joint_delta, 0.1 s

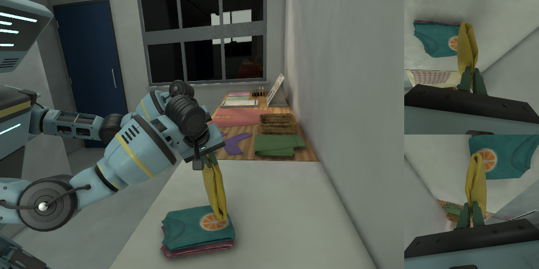R joints 93 0 -23 52 -133 90 -69, 703 -47 257, 29 51 -81, -94 0 -34, 8. L joints 91 4 -20 54 -131 93 -73, 703 91 257, 29 -53 -80, 94 -1 34, 7. Torso joints 447. Base. Camera 635 -695 556, 7 95 -31, 99 -10 -7

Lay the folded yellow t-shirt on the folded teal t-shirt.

R500500500500500500500499 L500500500501500500501499 B504482506
